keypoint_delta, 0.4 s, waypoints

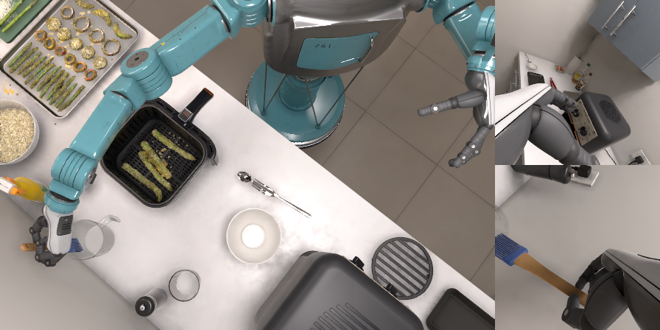R -455 932 -15, -83 47 -31, 35 0 -94, 5, tips 19 32 107, 18 59 108, 6 45 64. L 367 773 194, -81 26 -53, -59 -26 77, 96, tips 15 12 123, 21 -106 124, 4 -106 125. Camera 1221, 0 98 18, 100 0 0

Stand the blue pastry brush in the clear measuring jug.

R491565496508510497505510506t499502498i501497499m500500500 L500500500
